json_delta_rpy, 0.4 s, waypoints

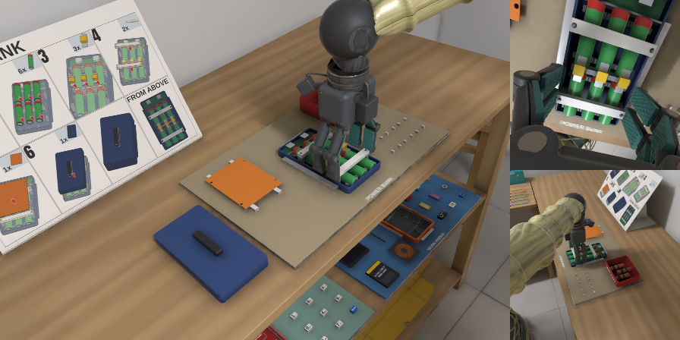R 648 183 41, 0 0 -100, 35 -94 0, 86. Camera 103 533 556, 73 -24 -64, -39 -92 -9

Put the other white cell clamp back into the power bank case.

{"arm": {"position": {"x": 0.0, "y": 0.0, "z": -0.2}, "grip": 0.88}}
